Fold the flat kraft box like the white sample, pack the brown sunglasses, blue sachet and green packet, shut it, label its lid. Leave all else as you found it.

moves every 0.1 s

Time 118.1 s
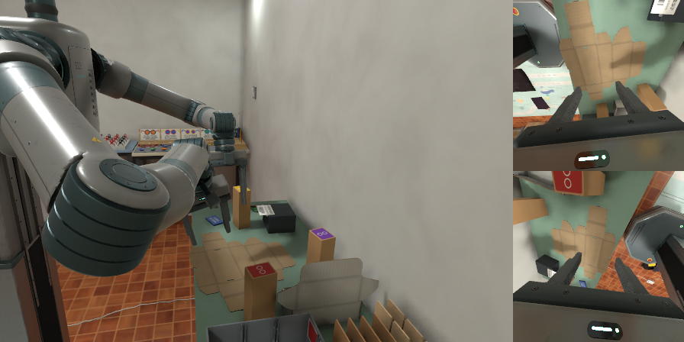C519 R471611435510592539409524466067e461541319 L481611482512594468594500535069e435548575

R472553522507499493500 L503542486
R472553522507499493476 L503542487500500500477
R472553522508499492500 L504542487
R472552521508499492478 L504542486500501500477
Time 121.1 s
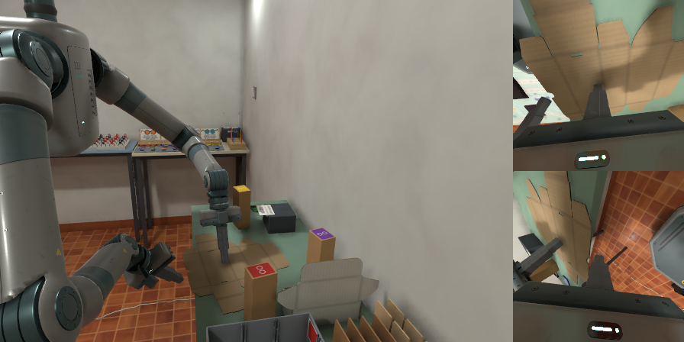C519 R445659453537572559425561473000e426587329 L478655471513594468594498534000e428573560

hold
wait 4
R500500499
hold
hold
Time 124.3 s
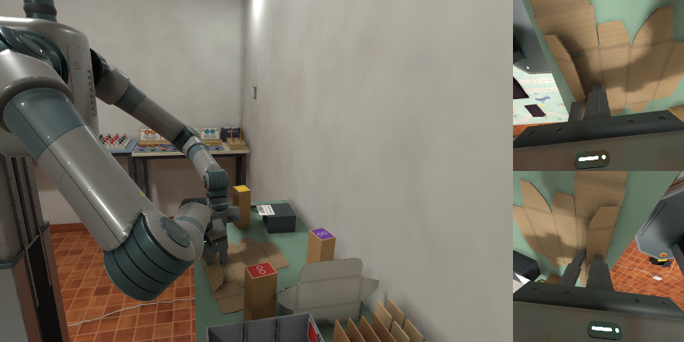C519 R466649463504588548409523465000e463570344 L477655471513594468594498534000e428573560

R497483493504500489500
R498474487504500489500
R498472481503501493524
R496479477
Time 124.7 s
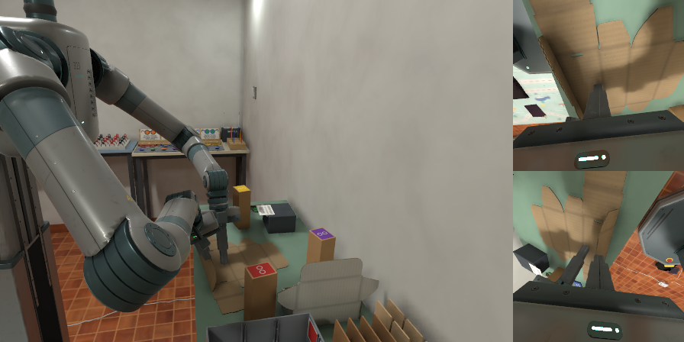C519 R465640458514585550412534467015e459569338 L477655471513594468594498534000e428573560

R491490476500500500535
R489505479500500502500
R491516484500500502493
R498526492
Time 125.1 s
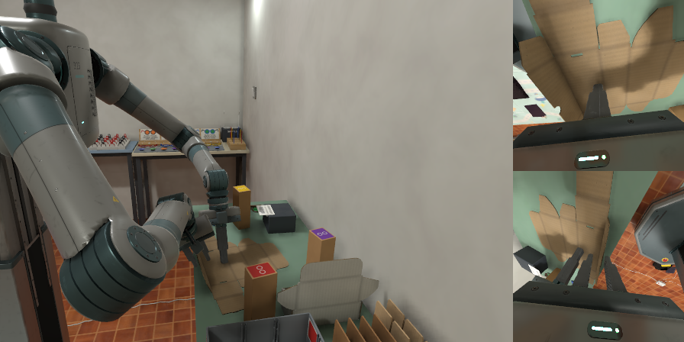C519 R462642452513586550411533467028e456567331 L477655471513594468594498534000e428573560

R504530498500500500497
R507528501
R506522501
R504514500
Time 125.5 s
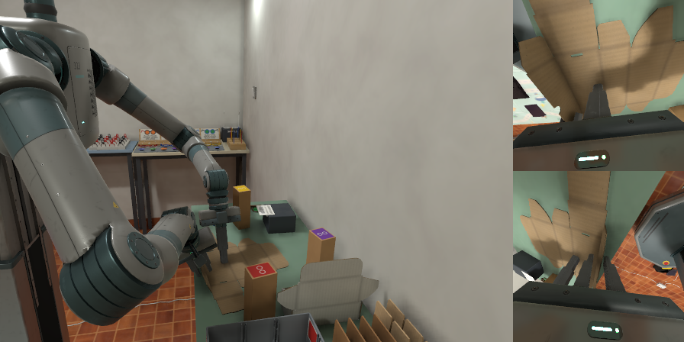C519 R464650452513586550412533467025e454570333 L477655471513594468594498534000e428573560

R502507500
hold
R500501499500500500475
hold
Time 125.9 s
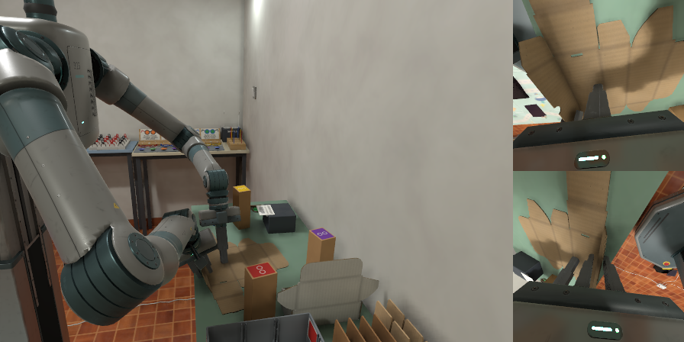C519 R464651453513586550412533467008e454570333 L477655471513594468594498534000e428573560

hold
hold
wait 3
L491491504
R500501499501500499500 L486471511499500503513
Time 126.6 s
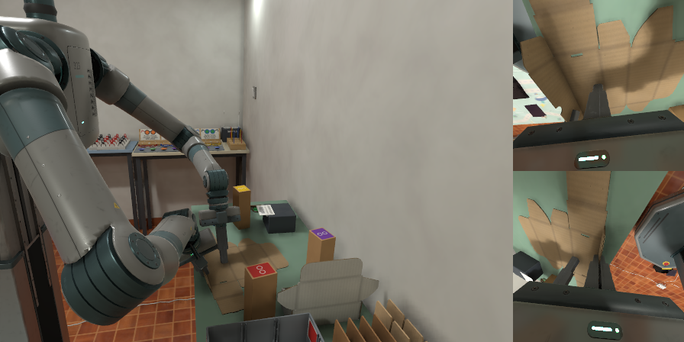C519 R464651453512586550412532466002e454570333 L477655471513594469594499534000e428573561

R498499498503500493500 L484454521496500507500
R494496497506500485500 L485449529492499512522
R492495496509500480500 L485456534489498516500
R492494496510500477500e463525493 L486462534488498519513
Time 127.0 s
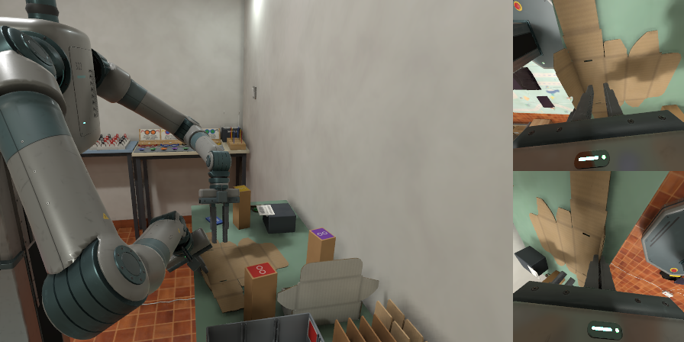C519 R463650452523581554417546468002e447574330 L472639481502593462593512535025e426563573

R493494494510500477500 L488466534487498519500
R494493494510501477500 L490469533487498520513
R495492493510501477500 L490470534487498519500
R495491492510501477500 L490471533487498519513
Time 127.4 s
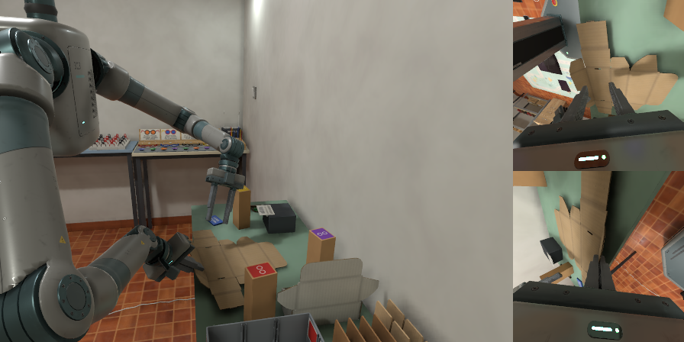C519 R461647451543565562432569475002e431580324 L468628493483584449586538534051e421556583

R494490491510500476500 L489470533487498519500
R494489491509500476500 L489470532487498519506
R494490492509500476500e457519504 L491474527489498516500
R494490493510501477500e461519508 L493480521492498513500
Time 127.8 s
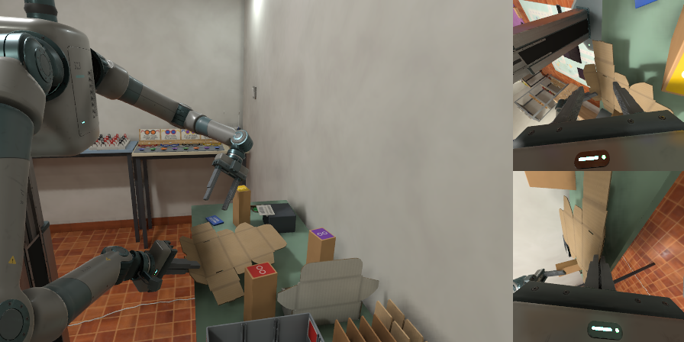C519 R459643448559544568454587483002e413584320 L465617505467570436574561528070e416553588

R495491493510501477500e466518511 L496489512495499508500
R495493495510501477500e474519515
R496497496509500476500e485520520
R497501498509500476500e495521525 L499501498
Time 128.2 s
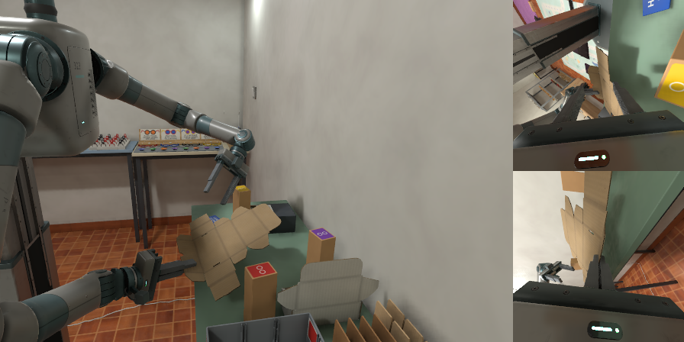C519 R457640447568519571480598493002e403588321 L465614508463564433570567526070e416552588

R498504499509500477500
R499505499509500478500
R499504500507500482500
R498503499505500487500
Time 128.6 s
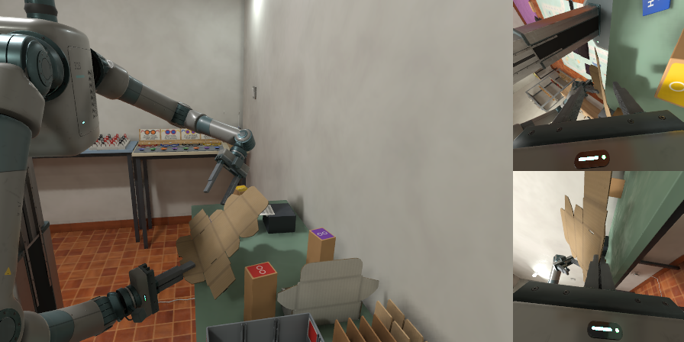C519 R457641447570494571506600503002e404594329 L465614508463564433570567526070e416552588

R499502499503500493500
hold
hold
hold
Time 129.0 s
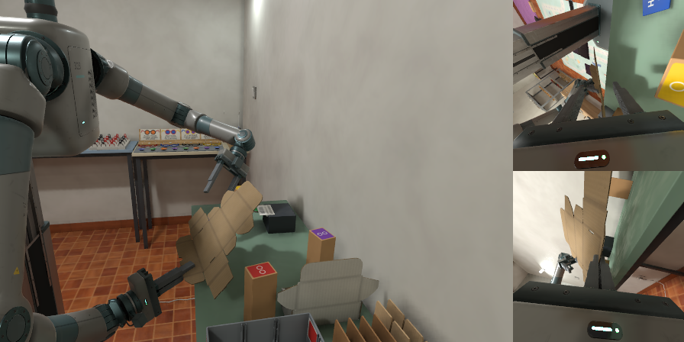C519 R457641447569488571512599505002e405595332 L465614508463564433570567526070e416552588

L501504484501500500487
L504507470501501500478e511505490
L506509459
L508509457501500500491
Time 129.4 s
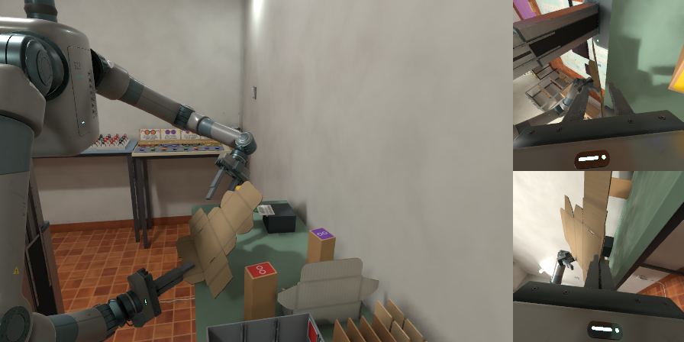C519 R457641447569488571512599505002e405595332 L466616499463565434570567526039e420554585

L508508457
L507508458501500500496
L506507464
L505506472
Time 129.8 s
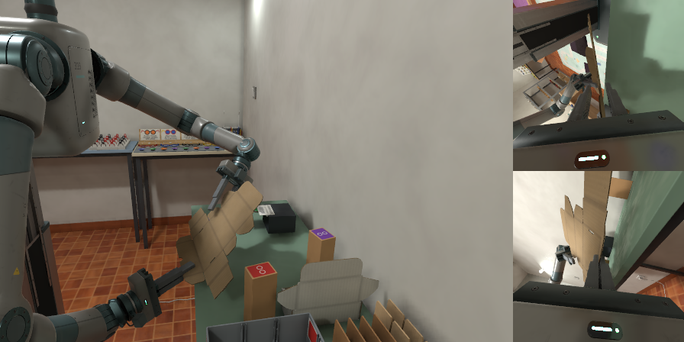C519 R457641447569488571512599505002e405595332 L468619486462565434570567526035e426558577

L503504483
hold
hold
L499500498500500500465
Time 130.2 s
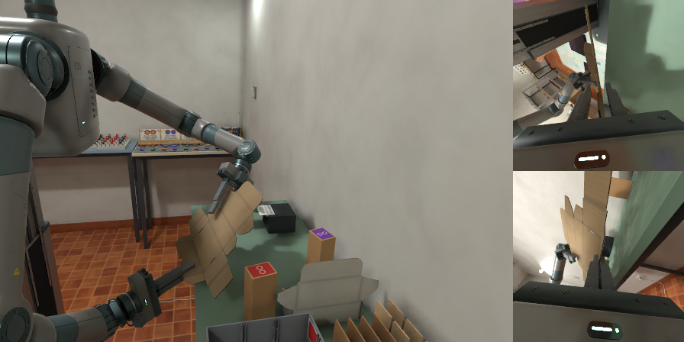C519 R457641447569488571512599505002e405595332 L469620483462565434570567527035e428559574

hold
hold
hold
hold
R499502499500500499500
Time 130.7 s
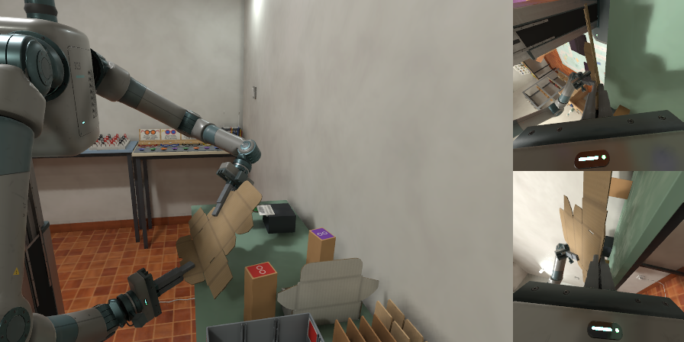C519 R457641447569488571512599505002e404595332 L469619483462565434570567526002e428559574

hold
hold
hold
R499502501498500506500 L501503501501500497500
R499502502495500512500 L502506503502501494500
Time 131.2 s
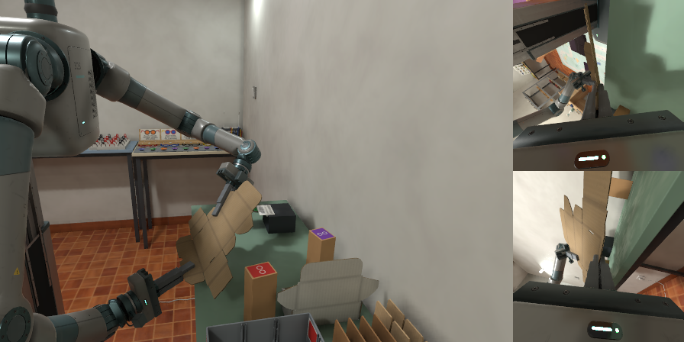C519 R457642447569489571511599505002e404596332 L469620483463566435570566526002e428559574

R498502504494501517500 L503508505503501492500
R497502504494501517500 L503509505504501491500
R497502505495501517500 L503509506504501491500
R497502504495501517500 L503510505504501490500
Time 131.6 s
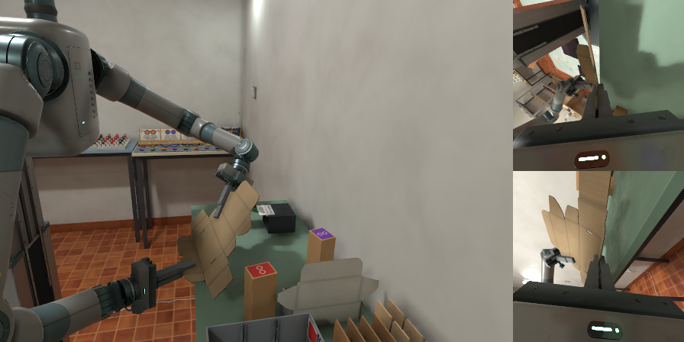C519 R457642449571509570490599497002e401593327 L470622485468571437576558527002e427558576

R498502504495501518500 L503510505504501490500e490495512
R498502504495501518500 L503511505504502490500
R498502505495501517500 L503511505504502491500
R498503505496501517500 L502513505504502491500
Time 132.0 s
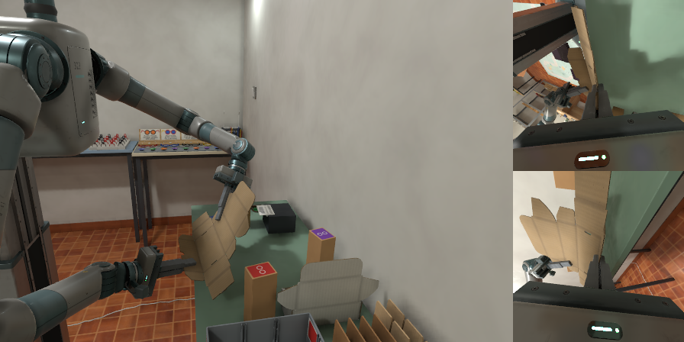C519 R456643451568530567469594490002e398591325 L471626487475576440583549527002e425557578

R498503505496501517500 L502514505505501491500
R499504505496500518500 L501514505505501490500
R499505505495501518500 L501515505504502490500
R499506505495501518500 L500515505504502491500
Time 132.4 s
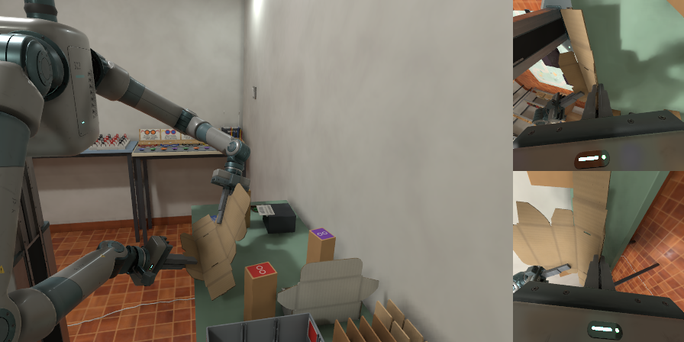C519 R456643453560548564449584484002e407590325 L472630489483581444588538528002e423558580

R499506505495501518500 L500516505503502491500
R499506505495501518500 L500516504503502491500
R499507505495501518500 L499516504503502491500
R499507505495501518500e540503527 L499516504504502491500
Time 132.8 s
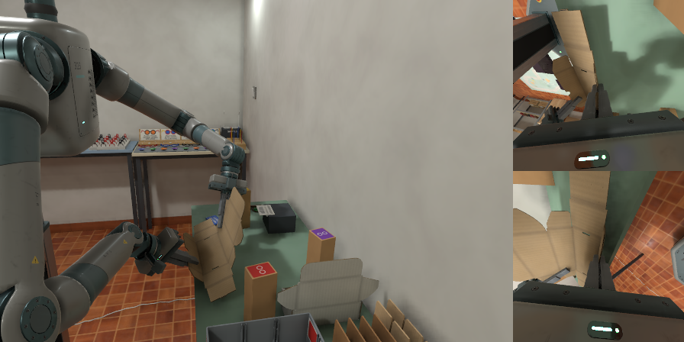C519 R457645456548565559432570479002e420589328 L473635491491584446592527527002e419559581

R499507505495501518500e540502528 L499517504503502491500
R500507505495501518500e540501529 L499517504503502491500
R500508505495501518500e538501530 L499517504503502490500
R500508505495501518500e536500531 L499517504503502490500
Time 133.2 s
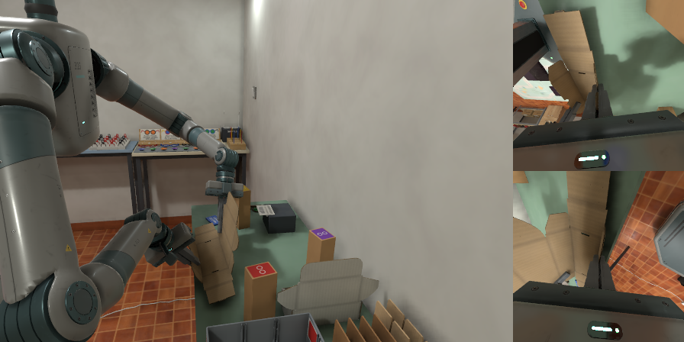C519 R457648458533577554418552476002e432587333 L473641493500586449595516526002e416561583

R500508505495501518500e535499532 L498518504503502490500
R500508505495501518500e533499532 L498517504502502491500
R499508504496501515500e529500530 L498516503502502492500
R499506503497501512523e523501527 L498512503502502494500
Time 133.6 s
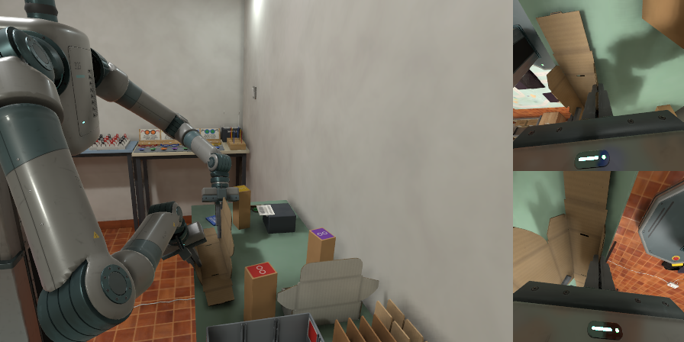C519 R458650461517586549409532475002e442585339 L472647495508587451597505525002e411564584

L498507501
hold
R500501499500500501500 L498502497
R501501496500500502519
